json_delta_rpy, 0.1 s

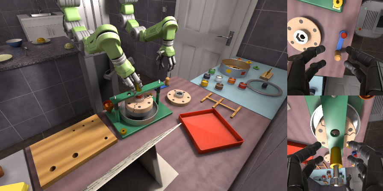R 571 -143 208, 5 37 -93, -99 11 0, 57, tips 18 -37 147, 18 36 147, -18 36 147, -18 -36 147. L 492 173 171, 0 0 -100, -99 -11 0, 42, tips 18 29 146, 18 -29 147, -18 -28 147, -18 29 147. Base. Camera 1055 -492 590, -61 53 -59, 65 76 1

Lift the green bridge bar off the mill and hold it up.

{"right": {"position": {"x": 1.4, "y": 9.7, "z": -4.4}}}
